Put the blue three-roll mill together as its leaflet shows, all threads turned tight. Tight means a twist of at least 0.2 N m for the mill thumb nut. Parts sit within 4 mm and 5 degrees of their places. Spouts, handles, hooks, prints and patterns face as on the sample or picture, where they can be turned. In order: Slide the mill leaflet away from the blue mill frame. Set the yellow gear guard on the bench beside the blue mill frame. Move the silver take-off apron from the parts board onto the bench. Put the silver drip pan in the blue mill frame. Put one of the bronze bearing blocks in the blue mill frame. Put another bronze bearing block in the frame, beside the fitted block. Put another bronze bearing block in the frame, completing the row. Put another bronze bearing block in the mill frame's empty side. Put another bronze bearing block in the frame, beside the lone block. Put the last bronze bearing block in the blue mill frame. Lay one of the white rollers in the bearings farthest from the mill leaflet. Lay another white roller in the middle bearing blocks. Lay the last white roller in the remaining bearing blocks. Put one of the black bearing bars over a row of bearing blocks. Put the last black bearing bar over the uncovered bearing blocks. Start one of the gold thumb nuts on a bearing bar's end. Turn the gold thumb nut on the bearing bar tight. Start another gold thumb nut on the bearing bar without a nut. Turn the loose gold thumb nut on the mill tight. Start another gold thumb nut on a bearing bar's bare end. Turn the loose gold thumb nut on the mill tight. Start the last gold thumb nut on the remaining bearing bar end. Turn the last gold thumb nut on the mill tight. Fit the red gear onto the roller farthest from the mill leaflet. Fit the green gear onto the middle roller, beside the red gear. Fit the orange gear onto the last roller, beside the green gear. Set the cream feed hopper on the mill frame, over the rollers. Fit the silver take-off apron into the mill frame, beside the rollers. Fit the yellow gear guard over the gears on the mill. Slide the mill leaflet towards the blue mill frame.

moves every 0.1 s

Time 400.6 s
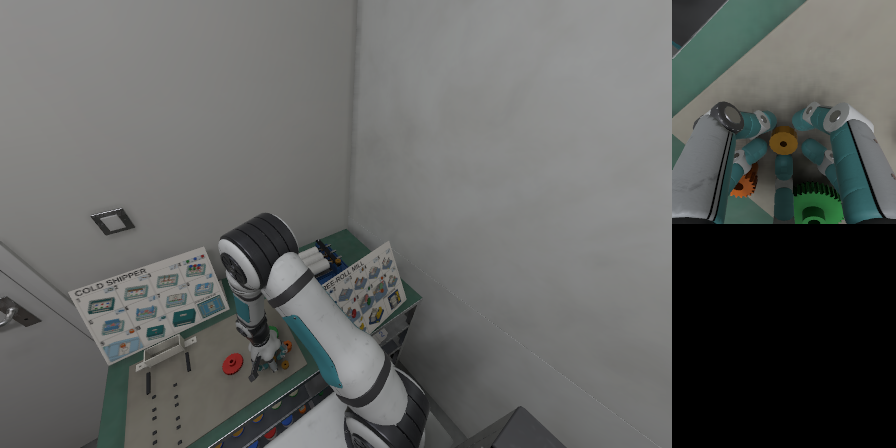C537 R444720339507600499444504583033t500476647i524492646m514520647r486519647l477493647e472563317

Rt500505500i490503500m494491500r503495500l505502500
Rt500505500i495501500m497496500r504495500l505502500
Rt500501500i495502500m497496500r502498500l505502500
Rt500505497i495502497m497495496r505494496l507502496
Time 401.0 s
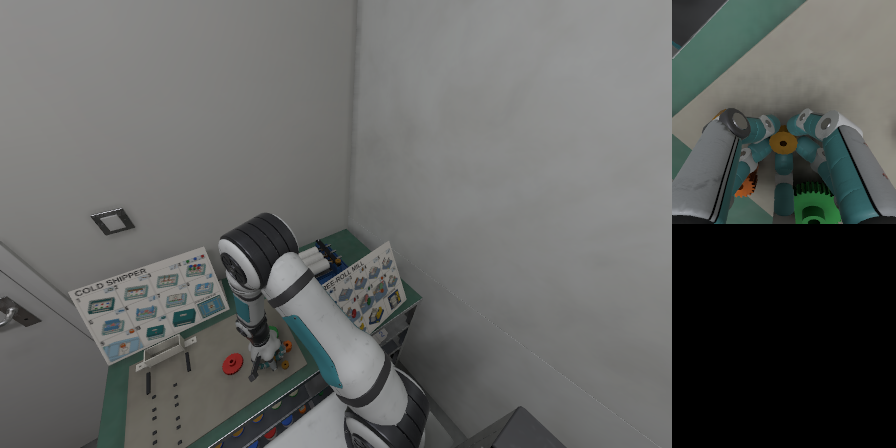C537 R444720339507600499444504583023t500480647i518494647m511515648r489516648l482494648e472563317

Rt500510495i488504493m492489493r508488492l513504493
Rt500514492i483506488m489485488r511484488l517506488
Rt500513493i484505490m489486490l516505490
Rm490486490
R501498500r509485490
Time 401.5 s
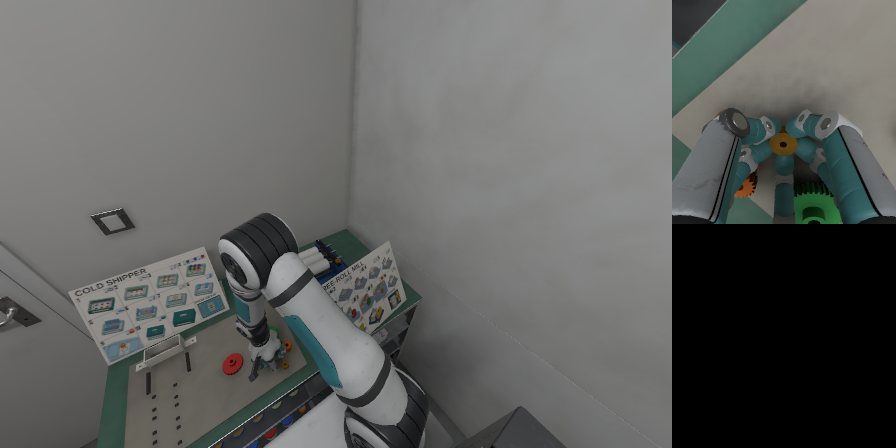C537 R444720339507600499444504583020t500482646i516494646m510514646r490515646l483494646e472563317

R501496500
R501492499
R502488499
R502485499
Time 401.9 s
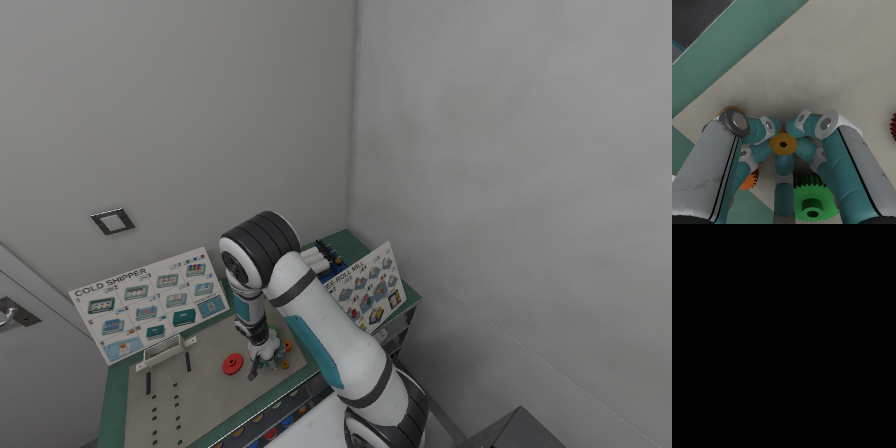C537 R444717338507600499444504583020t500482646i516494646m510514646r490515646l483494646e473561315

R501484500
R501486500
R501490500
R501495500
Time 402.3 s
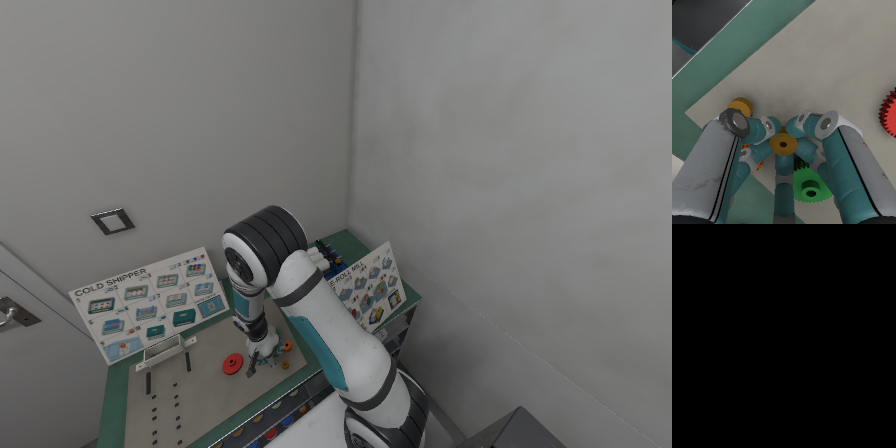C537 R444712338507600499444504583020t500482646i516494646m510514646r490515646l483494646e476558313

R501498500
hold
Ri486506491m492486490
R501499501
R501497506500498500500
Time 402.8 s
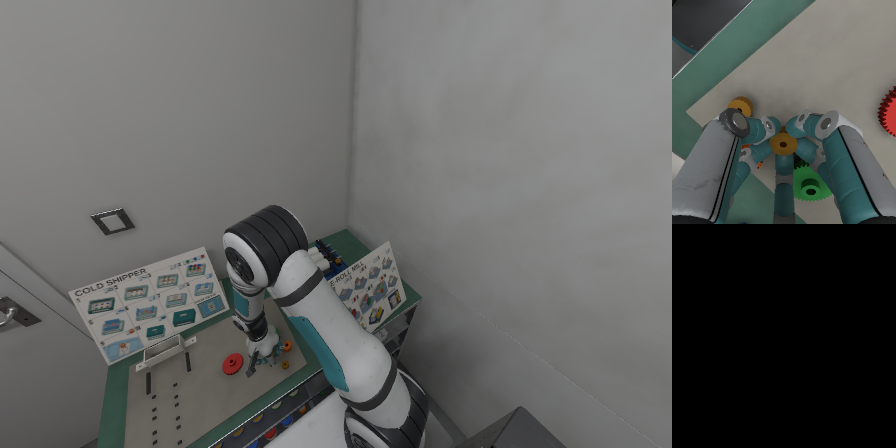C537 R444711339507600499444504583020t500482646i516494646m510514646r490515646l483494646e477557313

R501496513500495500500
R502493524500491500500
R502490534500486500500m491486491r508484490
R501488542500484500500
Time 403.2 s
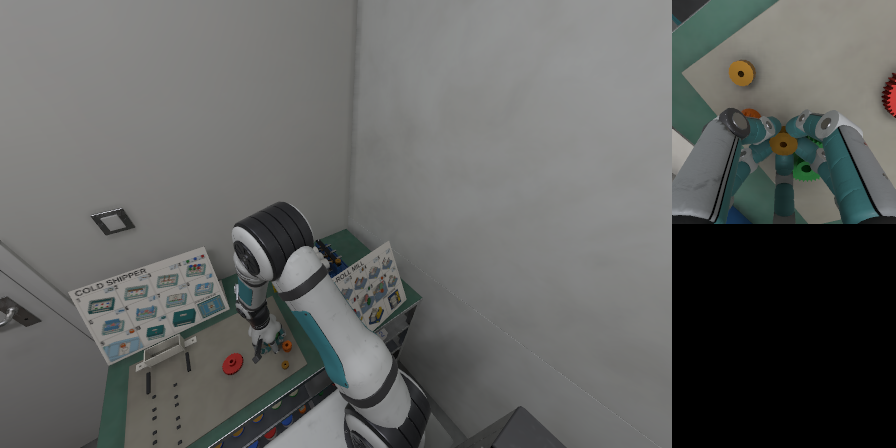C537 R444709349507600500433504574020t500482646i516494646m510514645r490515646l483494646e479558317

R501487546500482500500
R501487548501481500500
R501487548501482500500
R501487548500482500500
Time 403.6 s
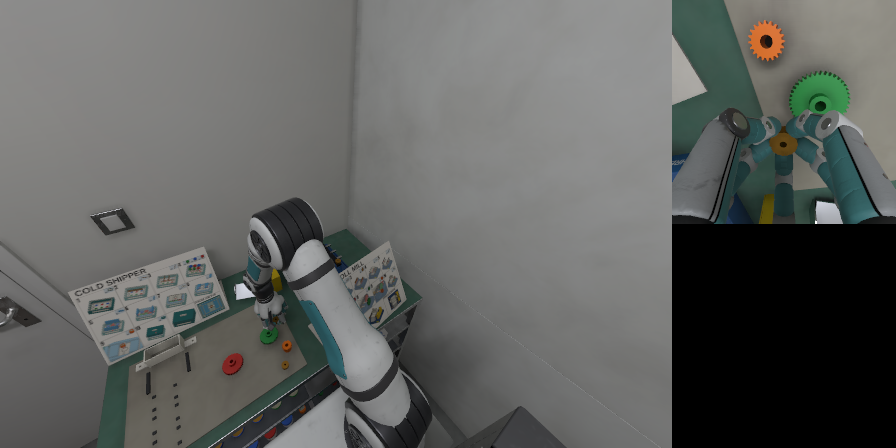C537 R443703370507600502415504553020t500482646i516495646m510514646r490514646l483494646e482560324

R501487548500481500500
R502487547501481500500
R502486547501482500500
R501487547501482500500
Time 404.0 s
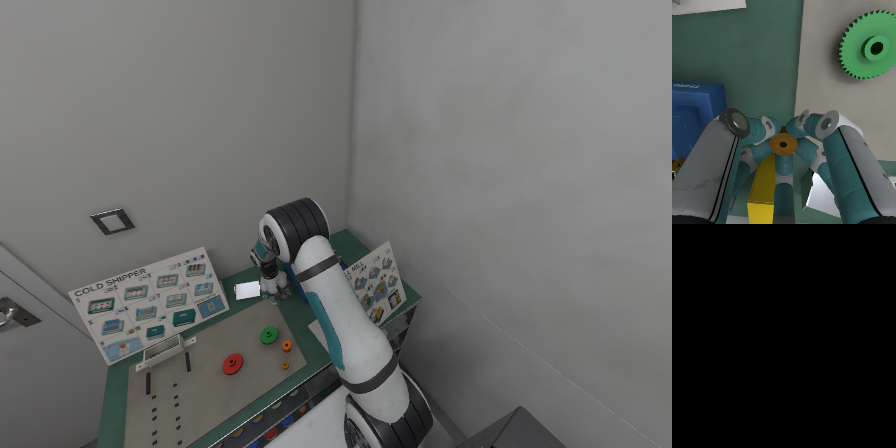C537 R443698392506600504404505527020t500482646i516495646m510514646r490514646l483494646e485564331

R501487548501481500500
R501487548500481500500m492486491
R501487548500482501500
R501487547501482501500
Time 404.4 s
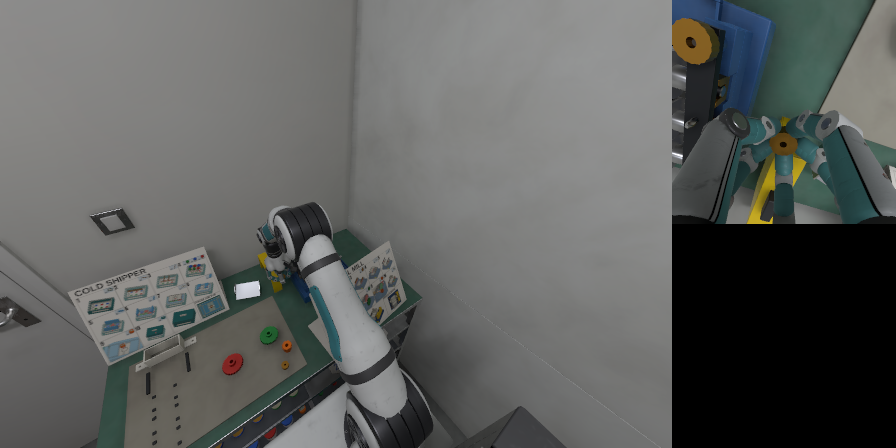C537 R443692413504600505400504498020t500482646i516495646m510514646r490514646l483494646e486572339

R502486547501481500500
R501487547501481500500
R501487547501482500500
R501488544501483500500
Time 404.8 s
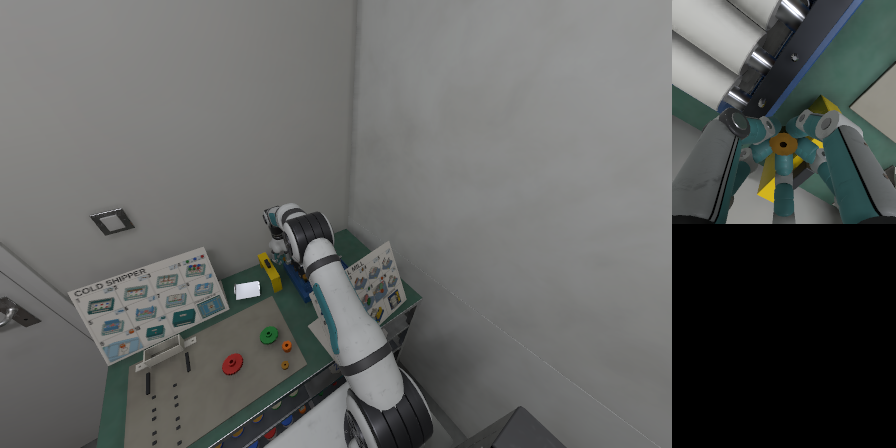C537 R442687434503600506405504470020t500482646i516495646m510514646r490514646l483494646e487584348

R501489539501485500500
R501492527501490501500
R501494516501494501500i486504492m493486492l516506490
R501496507
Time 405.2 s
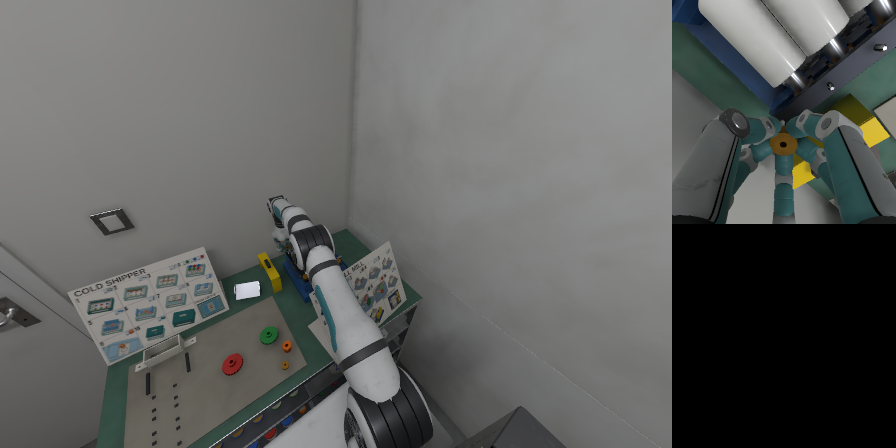C537 R443684447501600507411504454020t500482646i516495646m510514646r490514646l483494646e487598354

R501498501500499500500
hold
hold
hold
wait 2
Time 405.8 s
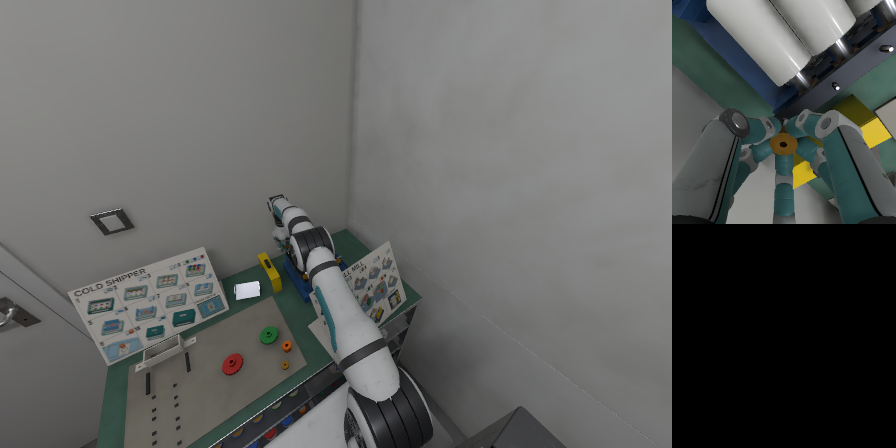C537 R443684448501600507412504453020t500482646i516494646m511514646r490514646l483495646e487599354

R500499498
hold
R501498499
hold
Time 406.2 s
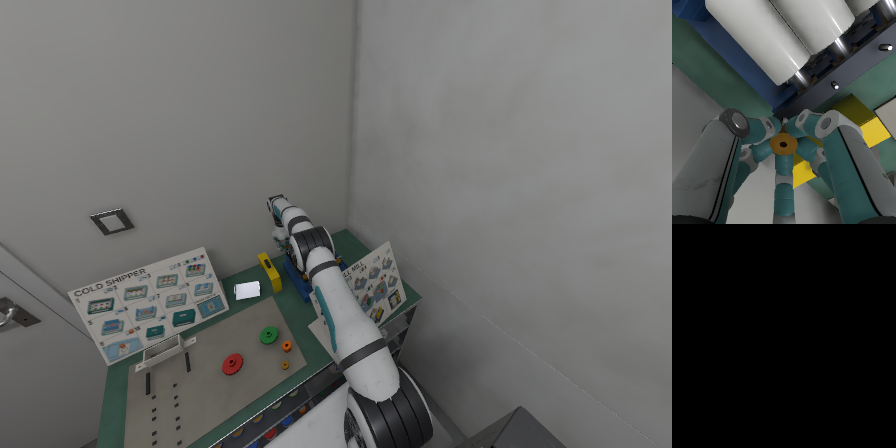C537 R442684448501600507412504453020t500482646i516494646m511514646r490514646l483495646e487598354

hold
R501501499
R501503499
R501507499
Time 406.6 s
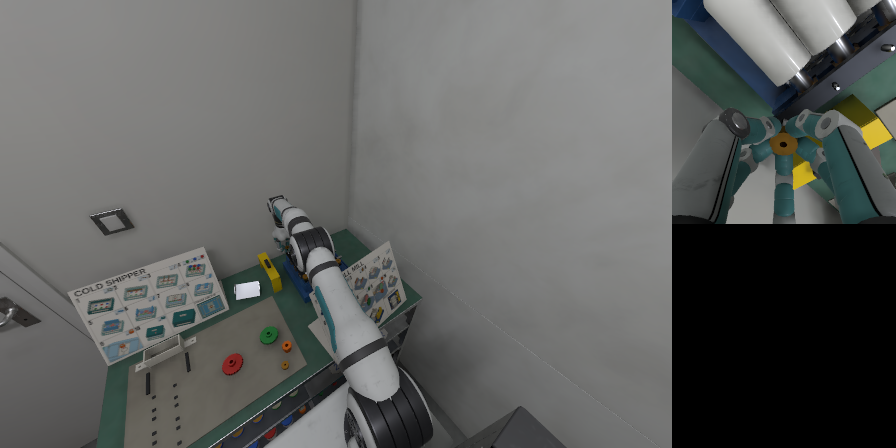C537 R442685448501600507412504453020t500482646i516494646m511514646r490514646l483495646e487599355

R502509499t500513493i486506492r507483490l516504490
R502509499
R501508500
R501505500
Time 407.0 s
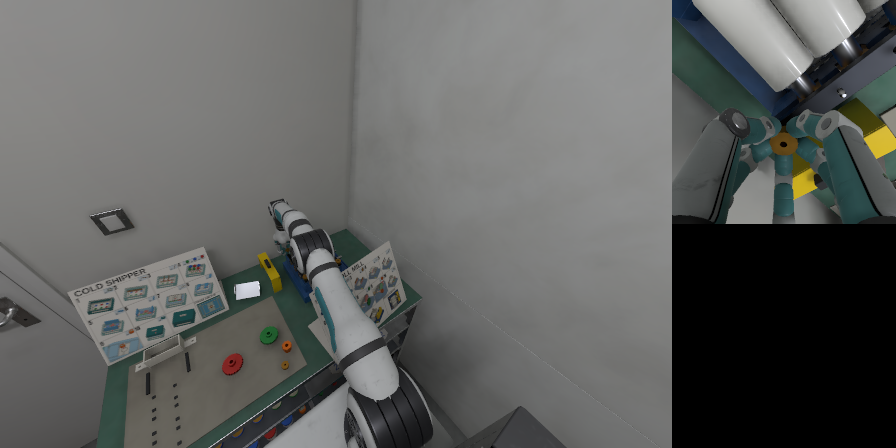C537 R442689448501600507412504453020t500482646i517495646m510514646r489514646l484494646e487601355

R501503499
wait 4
Ri485504492r508484490l515506491
R502498499
hold
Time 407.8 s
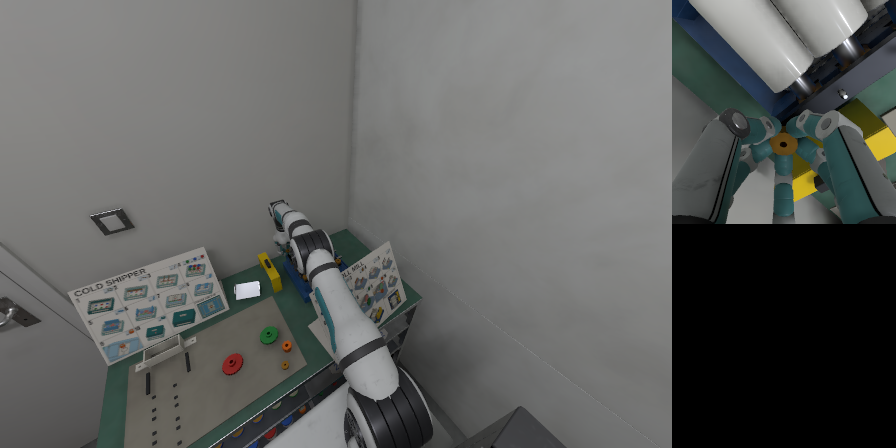C537 R442690448501600507412504453020t500482646i516495646m510514646r489514646l483494646e487602355

hold
Rt500507496i493502496m496492496r504492495l508503495
Rt500499500i499500500m500499500r500499500l501500500
Ri501500500m501500500r500501500l499500500
Rm501500500
Rt500499499i501500499m501500499r500500499l500500499
Rm501500499r499500499l499500499
Rt500495500i505498500m503503499r497503499l496498500
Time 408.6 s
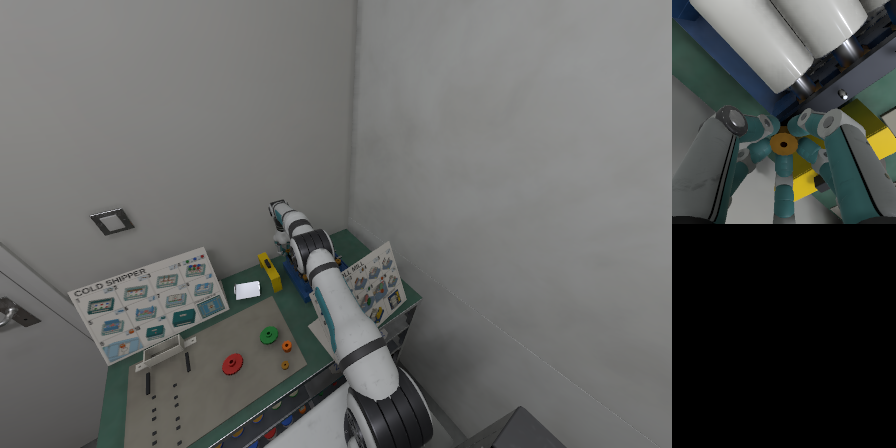C537 R443690448501600507412504453025t500480646i518494646m512517646r488517647l481494646e487601355

Rm504504500r496505500l495498501
Ri505498501r497504500l496499501
Rm502502501
R501498499t500499500i502499500l498500500
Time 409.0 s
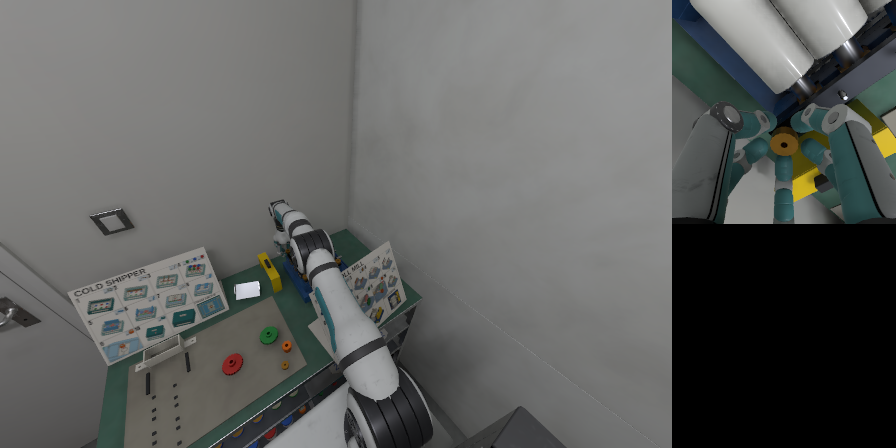C537 R443690448501600507412504453035t500475646i523493646m515520646r485521646l477492647e487601355

R501495499m500501500
R501490499500499500500
R501486499500497500500
R501487499499493500500
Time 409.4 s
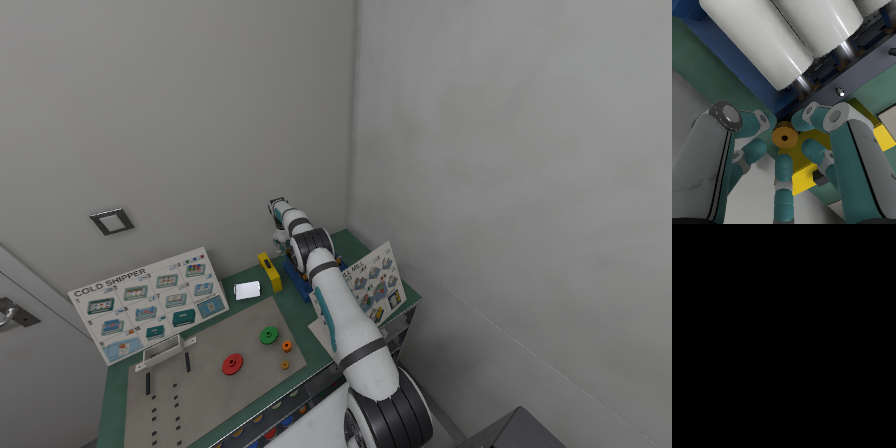C537 R443686448501600507413504451036t500475646i524492646m515521646r484521646l476492646e487600355

R501491499498488500500
R501496500497484499500
R501499500497482499500
R501503499497483500500
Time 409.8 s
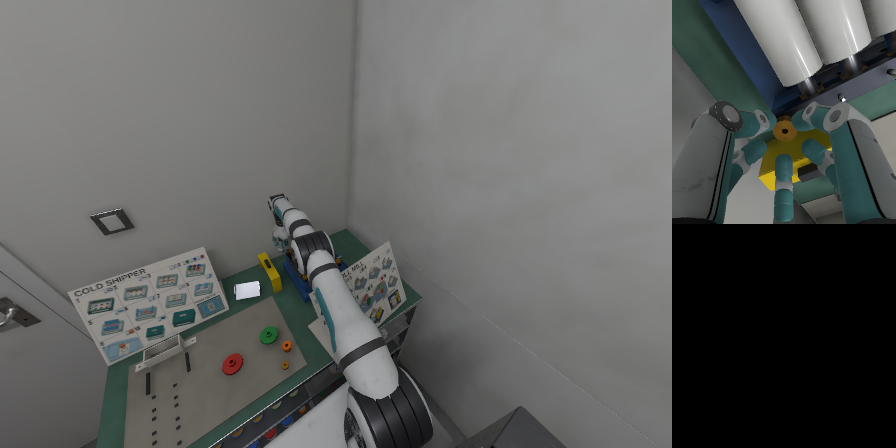C537 R442684448501600503426503433036t500475646i524492646m515521646r484521646l476492647e487604356

R502504499498485501500
R502506499498489501500
R501507499499493500500
R501508499
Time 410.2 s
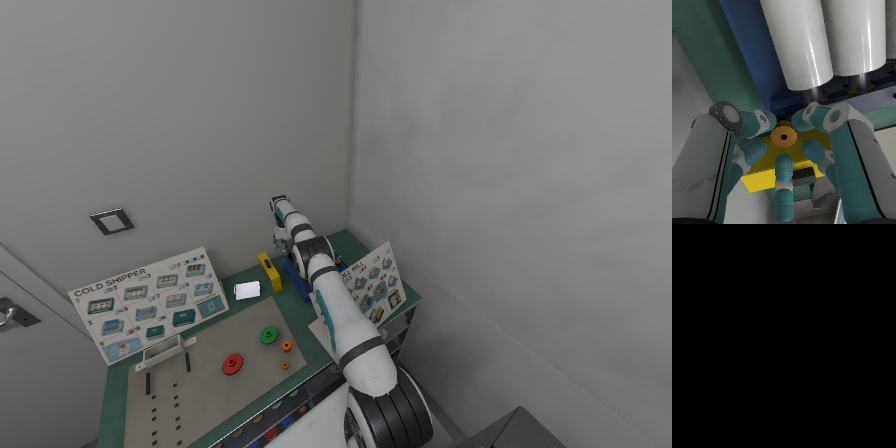C537 R443687448500600500439500421036t500475646i524492646m515521646r484521646l476492647e487609357

R501505499500499500500
R502503499500494500500
R502501499500484500500
R501500499500472500500
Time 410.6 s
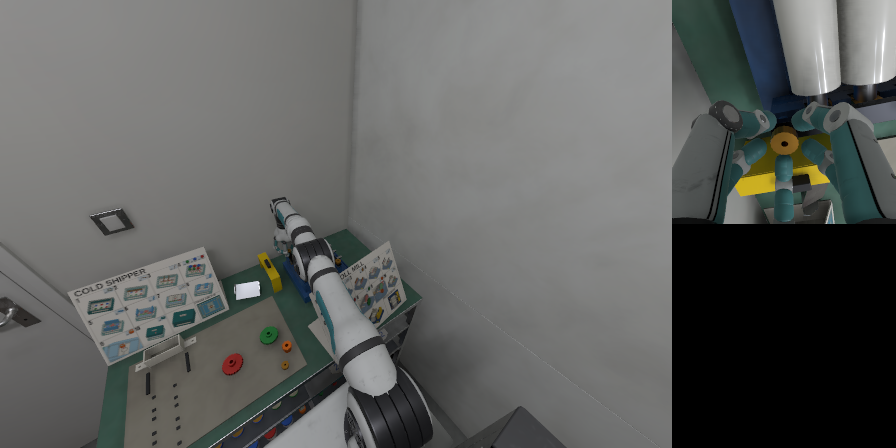C537 R443689448500600500450500414036t500475646i524492646m515521646r484521646l476492647e487611357

R501500498500463500500
R501500498500458500500
R501500499500457501500
R501500499500467501500
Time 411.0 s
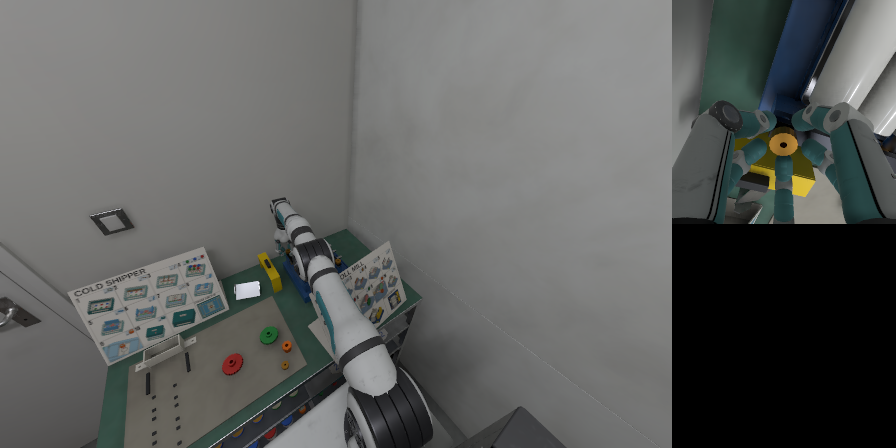C537 R443690448500600500500500400036t500475646i524492646m515521646r484521646l476492647e487611357

R502499499500484500500
hold
R501499498
Rt500503500i498501500m499498500r502498500l503501500
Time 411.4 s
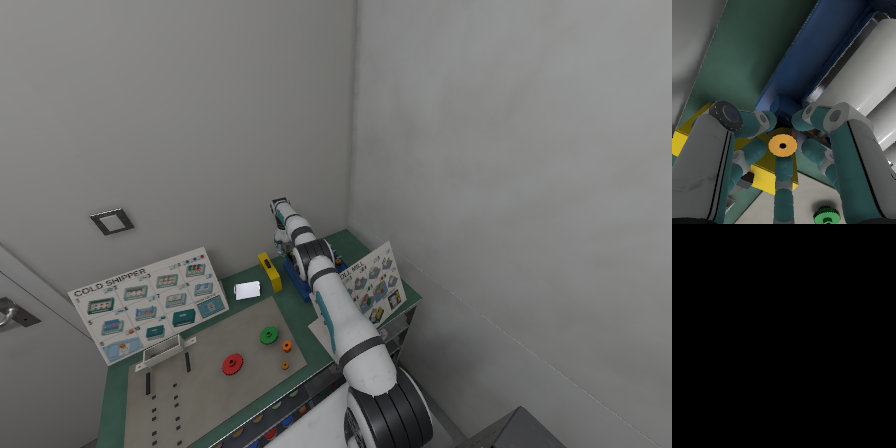C537 R443690448500600500523500403036t500474646i524492646m515521646r484521646l476492647e487611357

Rt500506500i494502500m497495500r504495500l506502500
Rt500509500i491503500m495492500r506492500l509503500
Rt500504500i496501500m497496500r503496500l505502500
Rt500504500i496501500m497496500l505502500
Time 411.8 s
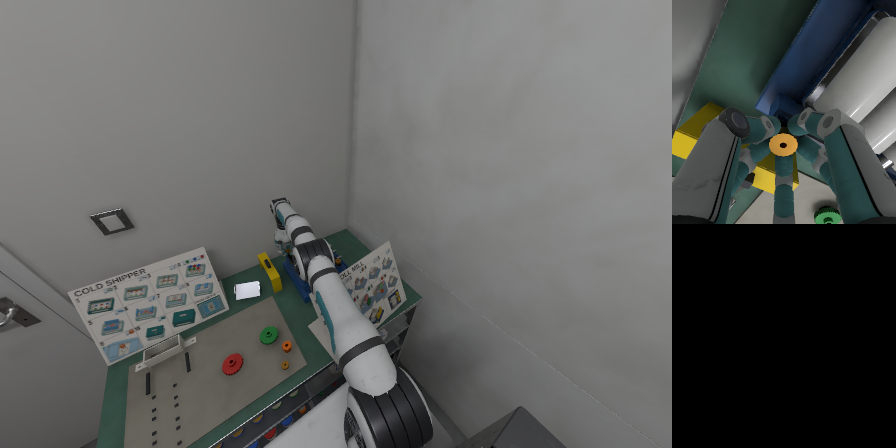C537 R443690448500600500522500403023t500481647i518494647m511516647r488517647l481494647e487611357

Rt500502499i497501499m498498499r503496498l504501498
Rt500507496i490503495m494492495r507490494l511503494
Rt500511494i485505491m491488491r510485490l517505490
Rt500508495i488504493m493490493r508488492l513504492
Rt500508496i489504494m494491494r508489493l513504493
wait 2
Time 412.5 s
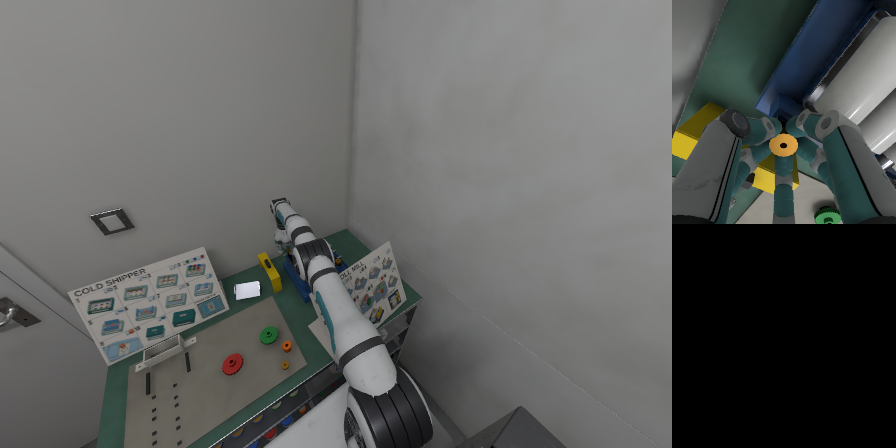C537 R443690448500600500522500403020t500483646i517494646m510514646r489515646l482494646e487611357

R502498499501522500500
R502498499501544500500
R502499499500551500500t500509495i488505493m492490493r509488492l515503492
R502499499500551500500t500511494i485506491m490488491r510485490l517504490
